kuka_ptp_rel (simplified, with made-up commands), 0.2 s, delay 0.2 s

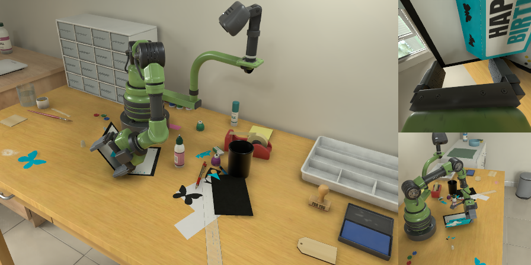R joints -47 69 99 -83 73 57, 282 94 57, 37 -76 -54, -24 48 -84, 91. Camera 805 692 605, -74 -43 -51, -51 86 3

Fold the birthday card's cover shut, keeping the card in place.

PTP_REL {A1 -1.83, A2 1.74, A3 -3.42, A4 -0.48, A5 5.16, A6 -3.27}
GRIP(90.0)
